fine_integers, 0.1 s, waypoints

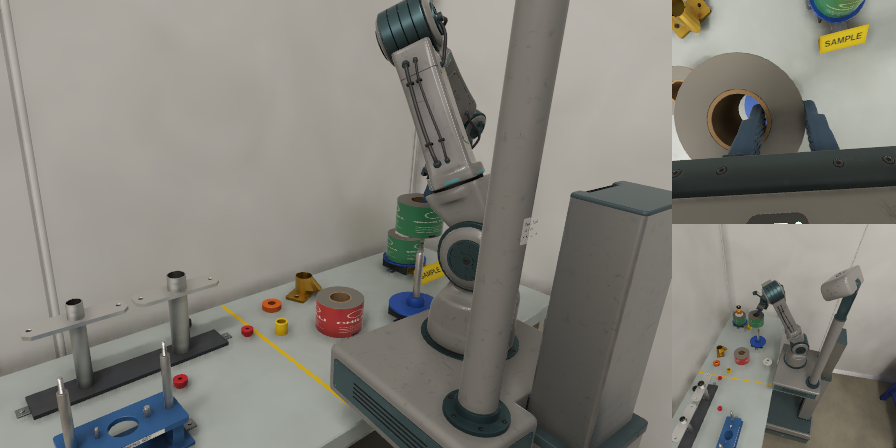R 422 -277 307, 34 -3 -94, -6 -100 1, 38. Base. Camera -399 641 654, 76 -57 -33, -59 -81 4
42171,-27682,30683,30761,-833,5465,3777,0,0,0

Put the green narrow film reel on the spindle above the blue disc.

40811,-27627,30537,30812,-1045,5487,2124,74,0,11
